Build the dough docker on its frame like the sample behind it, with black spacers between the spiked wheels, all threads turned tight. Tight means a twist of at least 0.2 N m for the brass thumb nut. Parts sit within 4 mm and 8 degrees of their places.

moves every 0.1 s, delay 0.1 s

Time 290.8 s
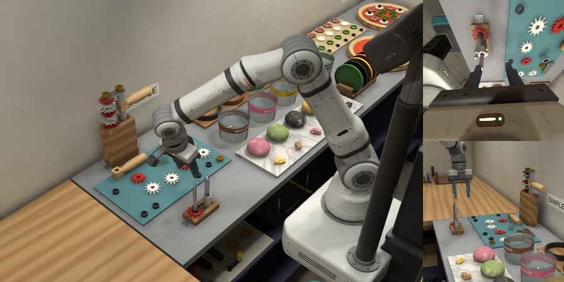C538 R484754537520595524423500564052e554654526

R479526542491496508500
R480527541491496507500
R480527540490495508500
R480529538490495508500
R483531534491496507500
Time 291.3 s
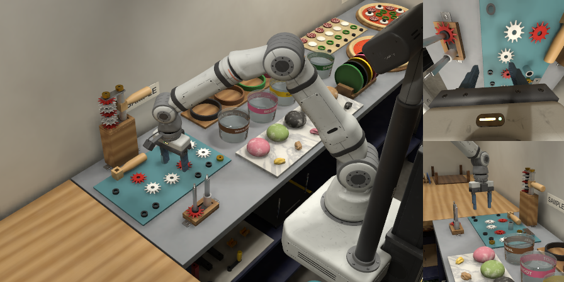C538 R472768560505600506418501557065e547659539

R488529522495498504500
R494524511498499502500
R499513502
R501505501
hold
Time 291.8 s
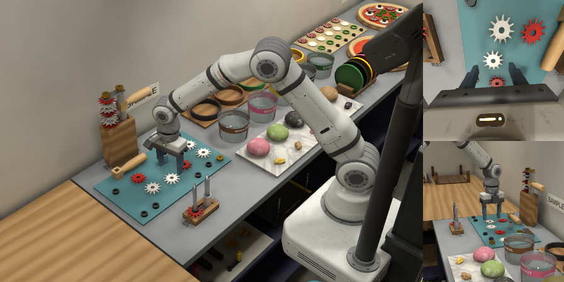C538 R468780568500600500416500554065e540666547

R500500500
R500501499
R500508499
R501516500
R501522500
R501523500
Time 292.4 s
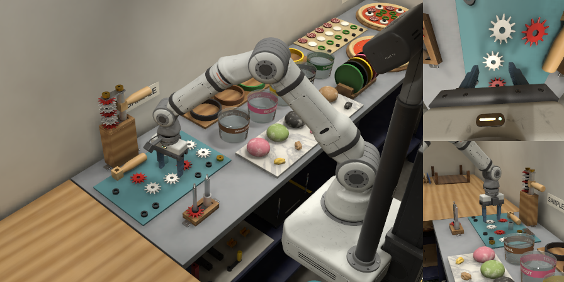C538 R468783568500600500416500554065e538667547

R501519500
R500512500
R500505500
hold
hold
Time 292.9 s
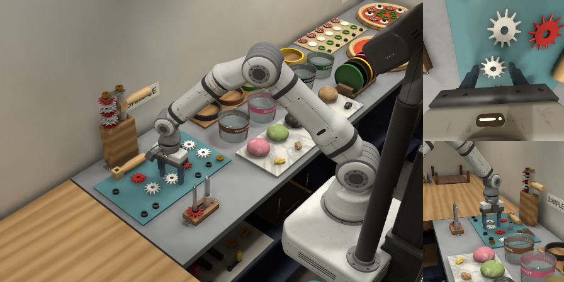C538 R468791568500600500416500554065e535671548

R500500500500500500488
R500500500
hold
hold
hold
hold
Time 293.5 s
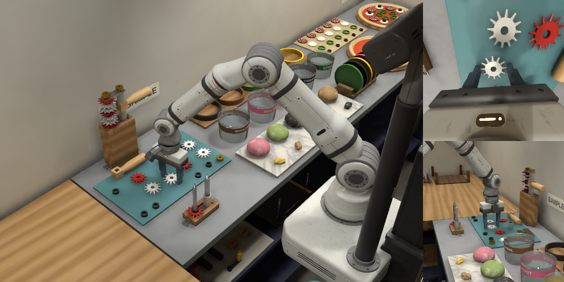C538 R468791568500600500416500554056e535671548

R500500500500500500497
R500500500500500500497
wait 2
R501488498
R503476495
R508464485500502500500
R513460474500503500500
R516458465500504500500
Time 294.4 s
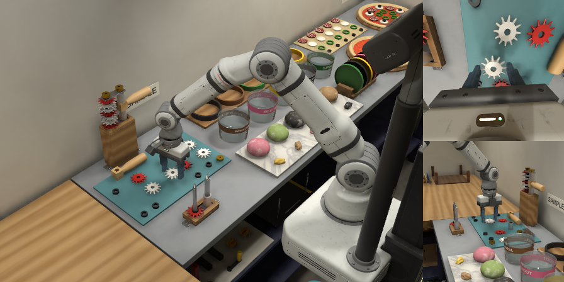C538 R470783565500600500416500555055e539666546

R519460462500505500500
R519461461500505500500
R519462461500504500500
R520464460500504499500
R521468459500505499500
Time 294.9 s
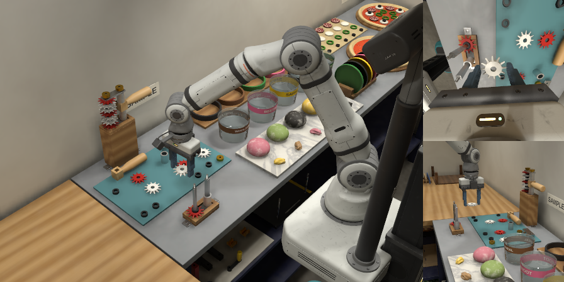C538 R480761545499600500421499562055e556653535

R520478460500505499500
R518490463499504500500
R512505475
R506514488499501500500
R501519497
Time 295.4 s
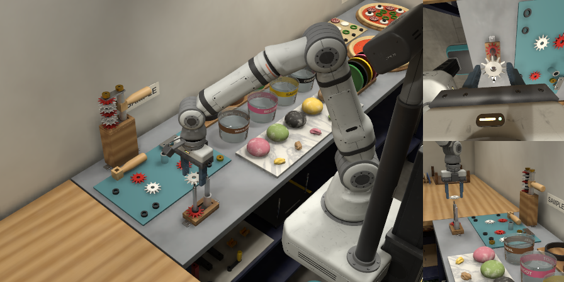C538 R489754528500600500425500567055e568647528

R500518499
R500511500
hold
hold
hold
